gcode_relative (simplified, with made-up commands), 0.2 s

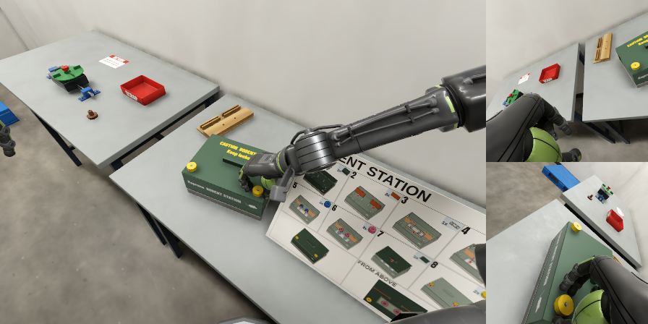R 428 -117 116, 1 0 -100, 71 70 1, 35, tips 14 22 124, 24 71 125, 6 72 125, -10 40 66, -21 39 59. L 434 332 333, 0 0 -100, -94 34 0, 11, tips 15 -29 124, 15 -65 126, 6 -44 74, -10 -40 66, -21 -39 59. Base. Camera 99 -14 624, 64 -13 -76, -20 -98 0

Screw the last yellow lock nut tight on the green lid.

T1 G91 G1 X0.7 Y0.3 Z0.3 A-0.2 B0.0 C-0.7 S29.1
T1 M100 (thumb) 0.8 4.9 0.0
T1 M100 (index) 0.0 -4.1 0.0
T1 M100 (middle) 0.0 -4.1 0.0
T2 G91 G1 X-0.3 Y-0.3 Z0.2 A0.0 B0.0 C0.0 S10.4
